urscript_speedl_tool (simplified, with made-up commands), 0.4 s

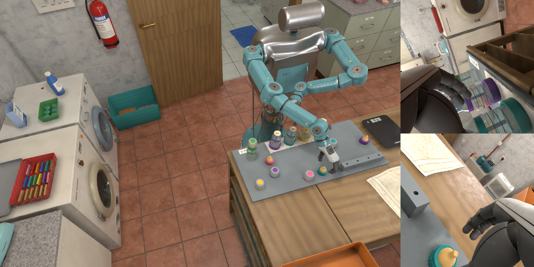R 530 1119 683, -1 100 1, 49 1 -87, 58, tips 15 10 124, 21 83 125, 4 83 125. L 401 1101 949, 6 47 -88, 100 0 7, 64, tips 15 -7 124, 21 -86 125, 4 -86 125. Base. Camera 2063, -7 76 64, 100 9 0

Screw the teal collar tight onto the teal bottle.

right: speedl(in_tool([-0.001, -0.001, 0.012, 0.00, 0.00, 0.00]), a=5)
right: rq_move(102)
right: set_thumb([0.000, 0.000, 0.000])
right: set_index([0.000, 0.000, 0.000])
right: set_middle([0.000, 0.000, 0.000])
left: speedl(in_tool([0.000, 0.001, 0.013, 0.00, 0.00, 0.00]), a=5)
left: rq_move(86)
left: set_thumb([0.000, 0.000, 0.000])
left: set_index([0.000, 0.000, 0.000])
left: set_middle([0.000, 0.000, 0.000])
set_base([0.000, 0.000, 0.000])
